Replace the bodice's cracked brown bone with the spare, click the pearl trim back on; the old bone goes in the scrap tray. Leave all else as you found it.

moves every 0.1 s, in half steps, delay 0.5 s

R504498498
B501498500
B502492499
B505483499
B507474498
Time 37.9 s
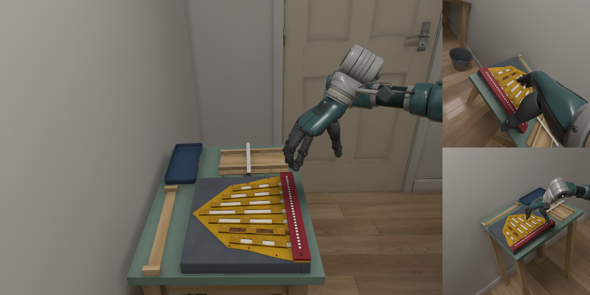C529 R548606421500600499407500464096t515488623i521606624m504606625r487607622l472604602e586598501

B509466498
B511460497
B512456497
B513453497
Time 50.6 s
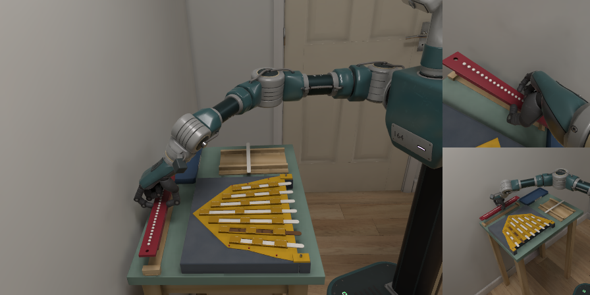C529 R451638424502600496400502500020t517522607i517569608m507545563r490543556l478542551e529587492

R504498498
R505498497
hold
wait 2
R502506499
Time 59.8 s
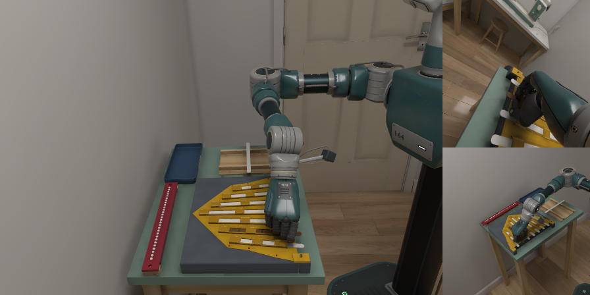C529 R531646402500600500485500401001t518534607i519556608m506544568r490540560l479540554e529592509

R576500487m500501498r500501499l500501499
R577500488
R577498488
R575498489r499502499
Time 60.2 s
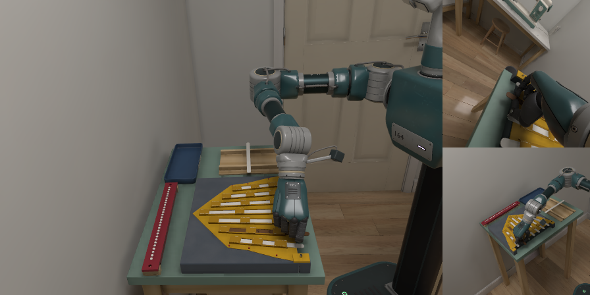C529 R537646401500600500485500401001t517534607i519556608m507544565r490541557l478541552e529591508

R572500488
R564500490
R554500491
R547500492
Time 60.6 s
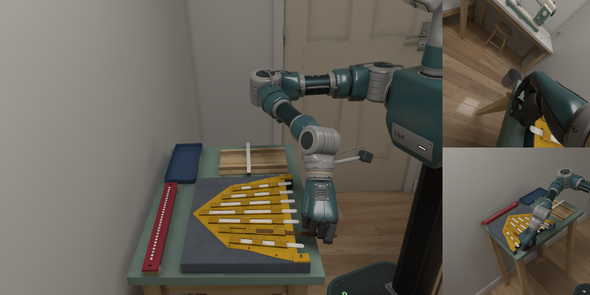C529 R552646399500600500485500401002t518534607i519556608m507545563r490541556l478542551e529591502

R544498494
R536490496
R524482495
R514474497e500476496
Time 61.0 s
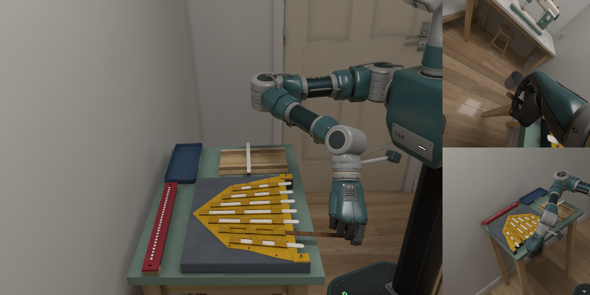C529 R566646397500600500485500401002t518534607i519556608m507545563r490543556l478542551e529592495

R506472499
R502480499
hold
hold
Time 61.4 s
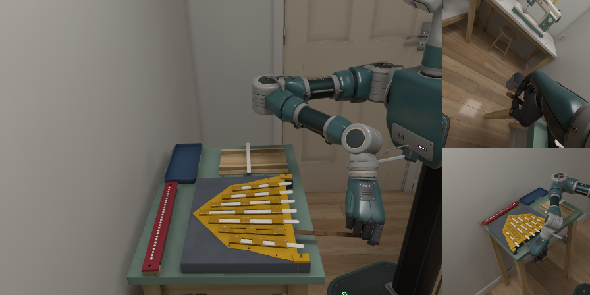C529 R574645395500600500485500401002t518534607i519556608m507545563r490543556l478542551e529592489

R502500499
hold
hold
R494496505500502500500
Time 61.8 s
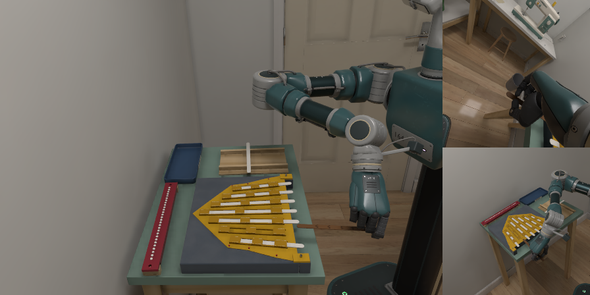C529 R575640395500600500485500401002t518534607i519556608m507545563r490543556l478542551e530588488

R480494514500506500500
R462492530501512502500
R444490544503520501500
R428492556504526503500
R416498564504532503500e504486583
R411502567504534503500e508492583
